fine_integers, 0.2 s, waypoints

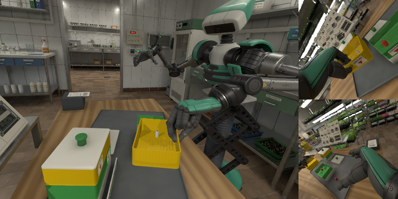R 504 -70 277, -3 88 -48, 100 6 4, 96, tips 15 -12 123, 21 106 124, 4 106 125, -13 107 122, -28 104 102. L 513 512 151, 35 18 -92, -92 23 -31, 0, tips 14 -41 123, 24 -51 125, 5 -53 125, -9 -40 57, -21 -40 52. Camera 670 856 388, -20 -92 -34, -98 19 6
50391,-6972,27650,-15054,-16338,-9362,9600,1493,-1201,12307,2112,10563,12425,394,10631,12533,-1255,10666,12163,-2812,10436,10223,51265,51242,15095,-17291,21234,-1132,0,1408,-4073,12311,2405,-5109,12506,538,-5347,12456,-944,-4038,5740,-2129,-4020,5192

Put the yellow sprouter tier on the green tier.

50400,-7028,27623,-15060,-16330,-9359,9600,1492,-1200,12307,2112,10562,12425,393,10631,12533,-1256,10666,12164,-2812,10435,10223,50630,46525,16293,-17436,21121,-1083,0,2113,-7964,9930,1762,-3014,11329,409,-3431,11274,-995,-4122,5630,-2110,-4061,5107
